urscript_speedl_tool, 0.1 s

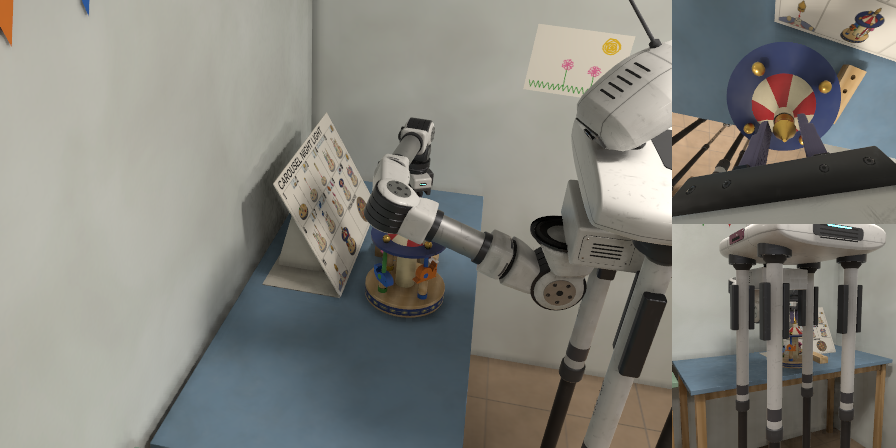R 223 840 1494, 1 100 0, -24 0 97, 38. Base. Camera 1912, 1 51 86, 100 -3 0

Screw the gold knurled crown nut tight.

speedl(in_tool([0.000, 0.000, 0.000, 0.00, 0.00, 0.00]), a=5)
rq_move(255)
set_base([0.000, 0.000, 0.00])
